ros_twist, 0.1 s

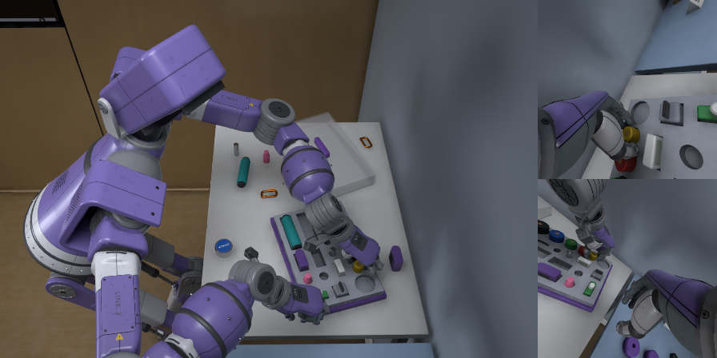R 426 -269 132, 0 0 -100, 100 8 0, 31, tips 15 24 124, 24 70 125, 6 70 126, -10 40 66. L 585 -95 52, 10 22 -97, -87 50 2, 34, tips 15 -22 124, 23 -71 125, 6 -71 125, -10 -41 63. Base. Camera 350 -761 1141, 1 66 -75, 100 -1 0

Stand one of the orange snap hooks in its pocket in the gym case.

right_twist: {linear: {x: 0.000, y: 0.000, z: -0.053}, angular: {x: 0.00, y: 0.00, z: 0.00}}
right_gripper: {position: 0.031}
right_thumb: {thumb_x: 0.000, thumb_y: 0.000, thumb_z: 0.000}
right_index: {index_x: 0.000, index_y: 0.000, index_z: 0.000}
right_middle: {middle_x: 0.000, middle_y: 0.000, middle_z: 0.000}
right_ring: {ring_x: 0.000, ring_y: 0.000, ring_z: 0.000}
left_twist: {linear: {x: -0.005, y: 0.006, z: 0.096}, angular: {x: 0.00, y: 0.00, z: 0.00}}
left_gripper: {position: 0.033}
left_thumb: {thumb_x: 0.000, thumb_y: 0.000, thumb_z: 0.000}
left_index: {index_x: 0.000, index_y: 0.000, index_z: 0.000}
left_middle: {middle_x: 0.000, middle_y: 0.000, middle_z: 0.000}
left_ring: {ring_x: 0.000, ring_y: 0.000, ring_z: 0.000}
cmd_vel: {linear: {x: 0.000, y: 0.000}, angular: {z: 0.00}}
